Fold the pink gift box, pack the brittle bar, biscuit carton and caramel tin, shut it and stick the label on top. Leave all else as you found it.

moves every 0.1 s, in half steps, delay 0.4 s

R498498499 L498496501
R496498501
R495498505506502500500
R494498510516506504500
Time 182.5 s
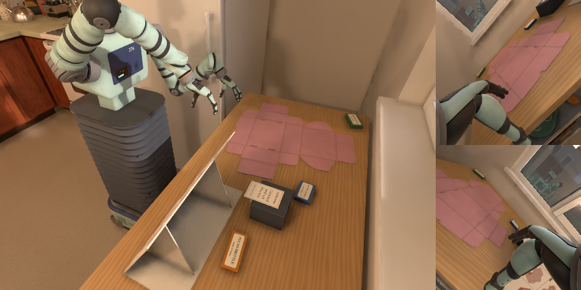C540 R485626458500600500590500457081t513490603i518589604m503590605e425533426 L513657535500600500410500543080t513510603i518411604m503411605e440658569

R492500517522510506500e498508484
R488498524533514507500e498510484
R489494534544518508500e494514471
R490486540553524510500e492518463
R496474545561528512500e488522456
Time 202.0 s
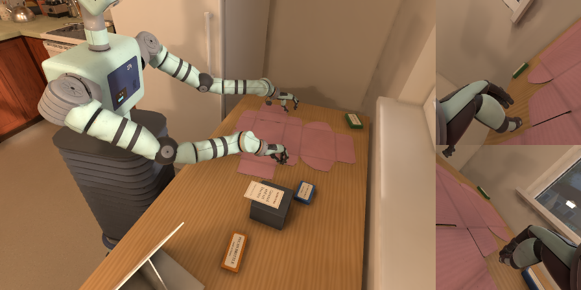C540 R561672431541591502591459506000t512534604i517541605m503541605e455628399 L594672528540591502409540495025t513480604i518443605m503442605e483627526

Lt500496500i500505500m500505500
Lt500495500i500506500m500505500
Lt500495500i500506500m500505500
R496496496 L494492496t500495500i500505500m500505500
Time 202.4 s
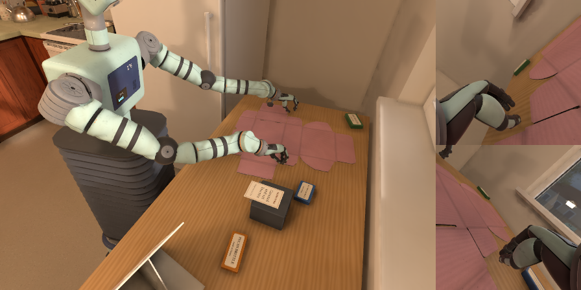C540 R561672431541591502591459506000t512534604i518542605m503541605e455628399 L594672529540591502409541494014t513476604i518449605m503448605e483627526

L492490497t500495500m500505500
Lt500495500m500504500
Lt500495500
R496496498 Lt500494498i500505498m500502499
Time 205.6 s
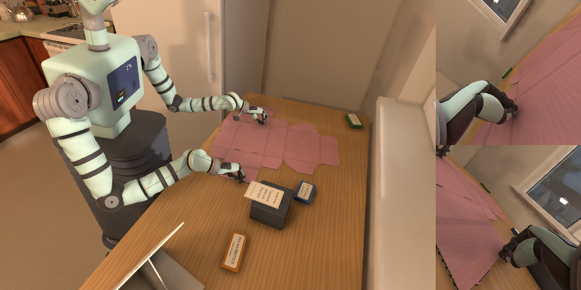C540 R516678409541591501591459503000t511541602i518539604m502541605e411653370 L552677503541591502409541497000t511463603i518459605m503459605e442657524

hold
hold
hold
L500498500t500499500
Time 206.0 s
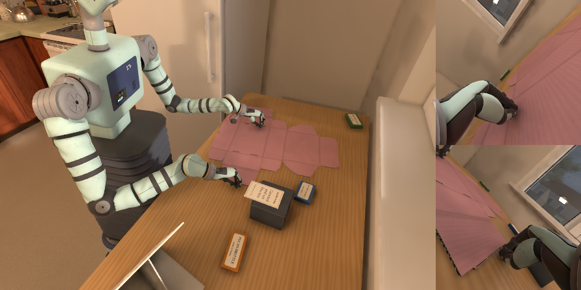C540 R514678405541591501591459503000t511537602i519542605m503542605e410653368 L550677500541591502409541497000t512464603i519458606m503459605e441657524

Ri500499500 L500500502
R500498502 Lt501494498i499505498m500502498
Lt502487494i498510495m501505497
Lt502482492i498513494m501506497
Lt501488495i499508496m500504498
R498492500t500498500i501500500m500501500 L500492500t501493497i500505498m499502499
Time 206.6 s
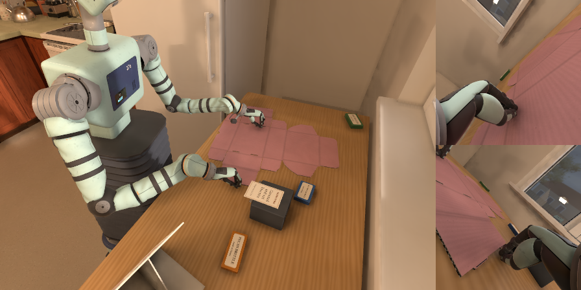C540 R514678406541591501591459503000t511537603i519542606m503542605e410653368 L550677500541591501409541497000t512464603i519458605m503459605e441657524

R498478500t500489502i501510503m499511502 L498480500t501506500i502494501m499491501
R504468504500502506500t500474502i502523503m499522502 L504468506498498506500t500526503i502476504m499478503
R526470520500504524500t500469501i500531501m500530500 L522470524496488522500t500536502i501466502m499471502
R545472539499504540500t500476500i499525499m501522499 L537474537493478539500i501476500m500475500
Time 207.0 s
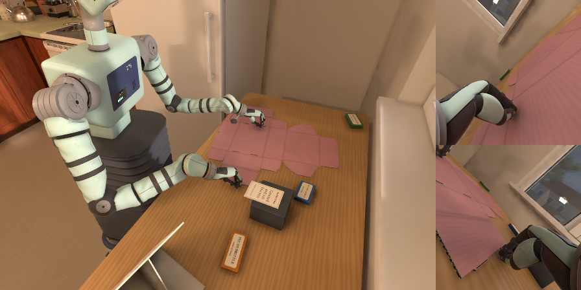C540 R514677406541591501591459503000t511537603i519542605m503542605e410653368 L550677500541591501409541497000t511461602i519460605m503459605e442657524

R551474544499504546500t501487499i498518498m501514498 L543478543491476545500i498484497m501484498
R550474546501504546500i499510497e611452558 L543478545491476547500t500506499i498494498
R548472547501504546500i499503498e614432548 L541476545491476547500m501497499
R545478541499504542500e607418538 L537480541493478541500
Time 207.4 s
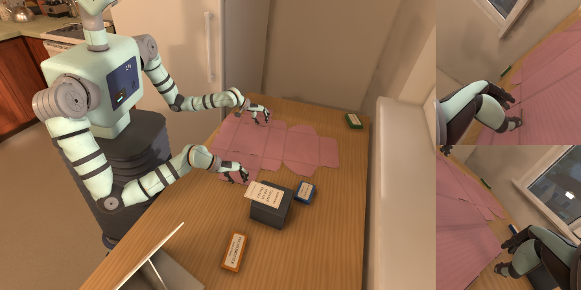C540 R519672410525597500597475501047t511509605i520567609m503569606e423650373 L554671505526597501404526487047t511491604i520431608m502433607e451654521

R538502527498504532500e578430530 L535502534496482532500t501499501
R527516514499502520500m500499500e548452527 L528516526498488522500
R512510505 L511510515i499501500
Ri499500500 L500498504500498500500
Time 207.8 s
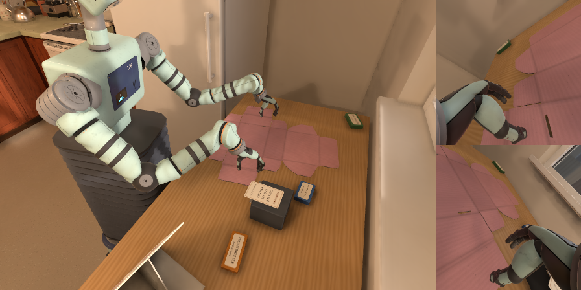C540 R529668420490599500599510498058t512504604i518575606m503575605e447636384 L563668515492600495405491470059t511497604i519425606m503425605e472641515

hold
hold
R498498498
hold
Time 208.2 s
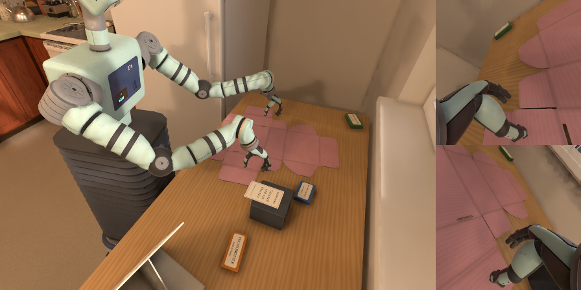C540 R533671422481598500598519497058t512504604i518574606m503574605e453630388 L567671518482598493408480465058t512496605i518425606m504425605e479634516

R498498498
R496498498
hold
hold
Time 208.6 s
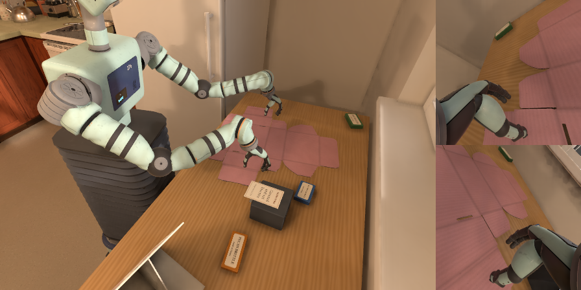C540 R533671422481598500598519497058t512504604i517574606m503574605e453630388 L567671518482598493408481465058t512496605i518426606m504425605e479634516

R496510494 L494510498
R493524492 L490524497
R494524494 L492522497
R494516498 L494516498
